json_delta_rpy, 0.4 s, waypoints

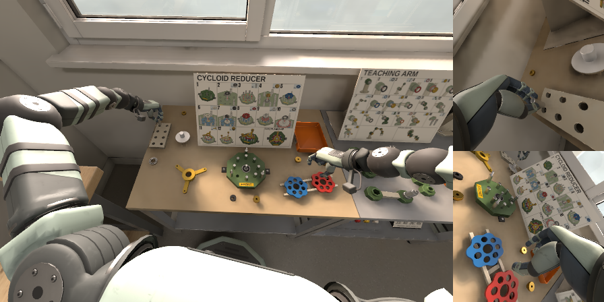R 453 -225 121, 0 0 -100, 71 71 1, 26, tips 13 12 105, 12 66 105, 5 36 62, -9 34 56. L 599 440 69, 0 0 -100, -94 35 0, 4, tips 12 -30 104, 21 -48 106, 5 -45 105, -8 -34 51. Base. Head 12 56. Camera 124 16 637, 54 12 -83, 21 -98 0

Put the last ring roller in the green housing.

{"right": {"position": {"x": -0.3, "y": -0.5, "z": 0.0}, "thumb": {"thumb_x": 0.2, "thumb_y": -0.7, "thumb_z": 0.0}, "index": {"index_x": 0.0, "index_y": 0.2, "index_z": 0.0}, "middle": {"middle_x": 0.0, "middle_y": 0.0, "middle_z": 0.1}, "ring": {"ring_x": 0.0, "ring_y": 0.0, "ring_z": 0.1}}, "left": {"position": {"x": -35.3, "y": -78.4, "z": 44.8}, "rotation": {"roll": -0.1, "pitch": 0.1, "yaw": -2.7}, "grip": 0.00, "thumb": {"thumb_x": 2.0, "thumb_y": -10.5, "thumb_z": -3.0}, "index": {"index_x": -2.0, "index_y": 7.0, "index_z": -2.0}, "middle": {"middle_x": -0.1, "middle_y": 3.4, "middle_z": -1.6}, "ring": {"ring_x": 0.0, "ring_y": 0.0, "ring_z": -2.5}}, "base": {"forward": -0.1, "left": -0.1, "turn_left": 0.0}}
